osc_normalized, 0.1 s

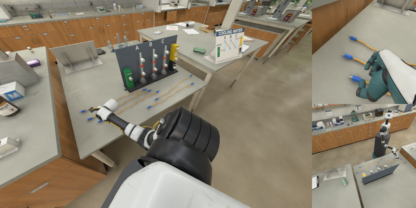R 587 -284 43, 20 38 -90, 88 -47 0, 15, tips 17 26 107, 17 68 108, 6 44 74, -10 41 66, -22 39 60. Base. Head -64 49. Camera 37 -74 709, 27 -59 -76, -90 -44 2

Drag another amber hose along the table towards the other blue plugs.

[0.004, 0.007, 0.000, 0.000, 0.000, 0.000, 0.69, 0.000, 0.000, 0.000, 0.000, 0.000, 0.000, 0.000, 0.000, 0.000, 0.000, 0.000, 0.000, 0.000, 0.000, 0.000, -0.019, -0.033, 0.003, 0.000, 0.000]
